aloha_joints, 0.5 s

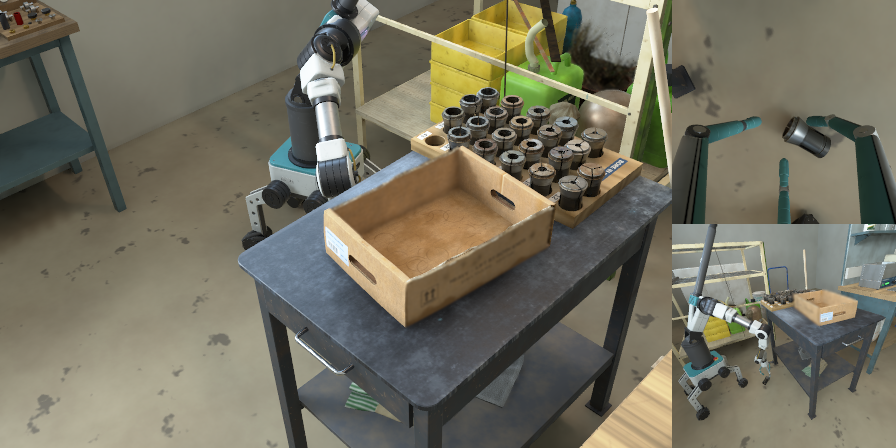R joints 82 51 -137 90 8 -26 -85, 437 -329 87, 8 3 -100, -96 -28 -9, 78, tips 0 -46 200, 40 23 200, -39 23 199. Torso joints 15. Base. Camera 1142 -1823 1771, -40 67 -62, 89 45 -8
[1.436, 0.886, -2.399, 1.572, 0.138, -0.455, -1.487, 0.45, 0.000, -0.046, 0.200, 0.040, 0.023, 0.200, -0.039, 0.023, 0.199, 0.015, 0.000, 0.000, 0.000]

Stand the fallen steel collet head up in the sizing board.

[1.252, 0.837, -2.206, 1.409, 0.198, -0.417, -1.603, 0.45, 0.000, -0.047, 0.199, 0.040, 0.023, 0.200, -0.039, 0.023, 0.199, 0.014, 0.000, 0.000, 0.000]
